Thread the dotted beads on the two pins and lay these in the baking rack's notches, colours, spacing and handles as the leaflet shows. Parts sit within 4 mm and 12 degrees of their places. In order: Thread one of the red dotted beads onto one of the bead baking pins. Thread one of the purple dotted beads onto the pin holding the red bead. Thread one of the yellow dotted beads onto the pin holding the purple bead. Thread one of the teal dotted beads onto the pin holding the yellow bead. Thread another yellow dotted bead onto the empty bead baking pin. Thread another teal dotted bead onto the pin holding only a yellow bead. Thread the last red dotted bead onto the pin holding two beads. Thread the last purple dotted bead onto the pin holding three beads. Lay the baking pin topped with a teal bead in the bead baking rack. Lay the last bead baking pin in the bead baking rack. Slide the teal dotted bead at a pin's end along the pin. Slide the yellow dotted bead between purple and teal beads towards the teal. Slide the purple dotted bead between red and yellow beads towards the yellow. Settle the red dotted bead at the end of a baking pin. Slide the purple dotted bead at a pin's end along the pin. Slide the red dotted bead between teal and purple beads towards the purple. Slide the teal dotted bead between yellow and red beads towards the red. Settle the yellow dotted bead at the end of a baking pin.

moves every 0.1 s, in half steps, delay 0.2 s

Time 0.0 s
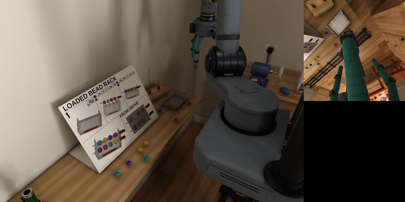C534 R561608488499600500557500582128e560505436

hold
B500497500
B500488500
B500476500
B500463500
B500453500
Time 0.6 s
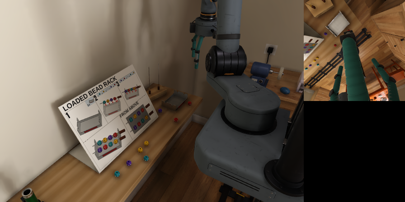C534 R562608490500600501557500582128e561505437

B501445501
B501440501
B500436500
B500436500
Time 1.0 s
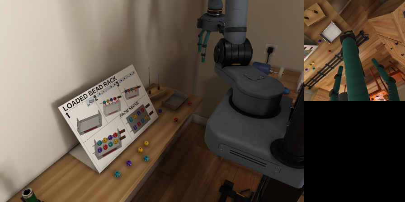C534 R574608508499600500557500582128e572505453

B500437500
B500440501
B500446501
B500455500
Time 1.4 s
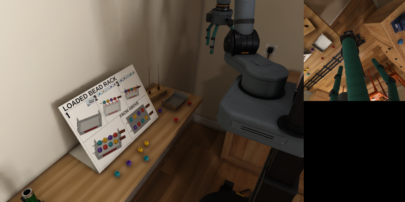C534 R590608531499600500557500582128e587505476

B500464500
B500476500
B500488500
hold
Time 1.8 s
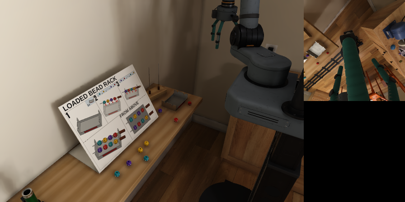C534 R600608547499600500557501582128e599505493

hold
hold
hold
hold
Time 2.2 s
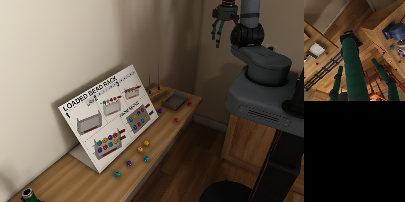C534 R601608548499600500557500582128e600505496

hold
hold
R496504496500496500460
R490512490500492500460
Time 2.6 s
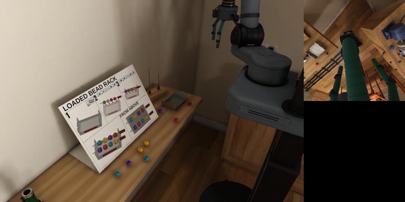C534 R601608548499600500557500582128e600505496

R479524479500484500460
R468536467500476500460
R459544459500470500460
R452548454500464500460
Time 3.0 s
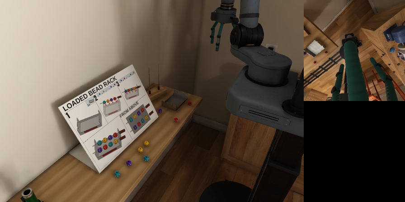C534 R598612545499600500549500587112e599505495

R455548454500462500460
R458546457500464500460
R461544460500464500460
R462542462500462500464
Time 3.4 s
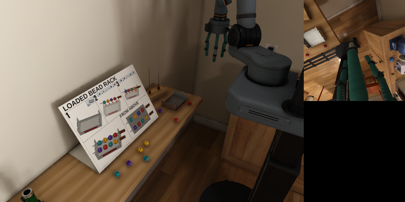C534 R588623535500600500525500597076e594505494

R465538464499464501500
R468536467499464501500
R469534469500464500500
R472530472500464500500
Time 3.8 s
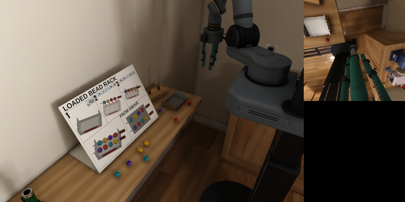C534 R580632527500600500497500600040e588506497

R476526476499470501500
R477522480499476501500e467512507
R479520481500478500500e462512498
R472526474500474500500e459516498
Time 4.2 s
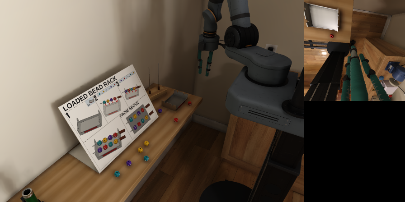C534 R574638521500600500473500596036e582509500

R468534467500468500500e453522501
R465540464500466500500e449528500
R461542460500464500500e448532504
R456546459501464499500
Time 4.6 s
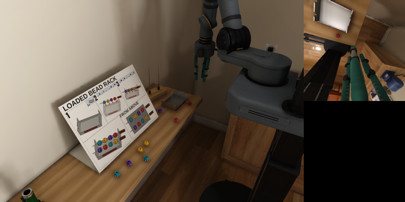C534 R568645515500600500453500588036e573512501

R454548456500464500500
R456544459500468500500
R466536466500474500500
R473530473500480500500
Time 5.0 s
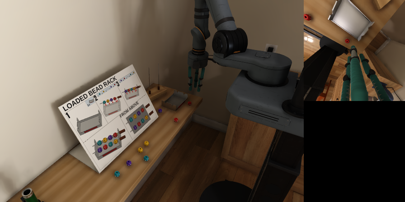C534 R559655506500600500431501572036e561521502

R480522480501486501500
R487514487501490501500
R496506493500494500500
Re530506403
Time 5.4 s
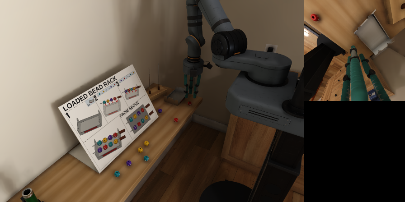C534 R553661501500600500421500562036e552527503

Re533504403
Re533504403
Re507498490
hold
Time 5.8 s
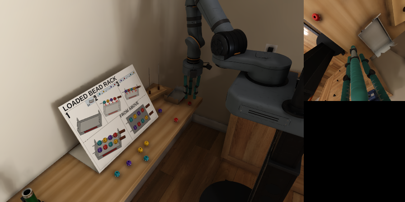C534 R553662500501600500420500560036e551528503

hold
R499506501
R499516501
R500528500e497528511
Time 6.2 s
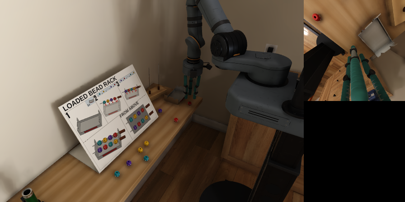C534 R553662500500600500420500561036e552528501

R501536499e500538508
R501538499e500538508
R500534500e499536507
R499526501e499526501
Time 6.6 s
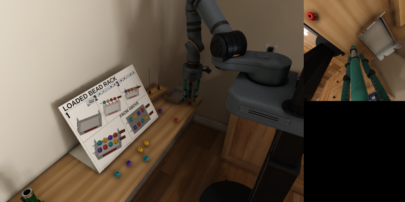C534 R553669500500600500420500561036e551534504

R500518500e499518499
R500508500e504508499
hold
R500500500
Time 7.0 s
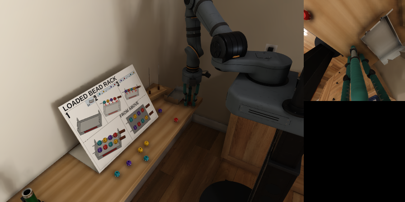C534 R553674500501600500420500561036e551540505

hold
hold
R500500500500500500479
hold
